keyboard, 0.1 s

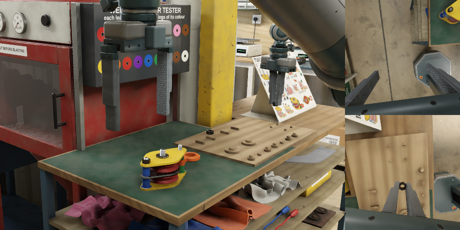R 390 340 1553, 1 100 1, 60 0 -80, 18. L -56 191 739, 0 100 0, 58 0 81, 128. Base. Camera 474, 0 25 97, 100 -2 0

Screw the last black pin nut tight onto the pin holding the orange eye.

R> a19 s20 q8 x9
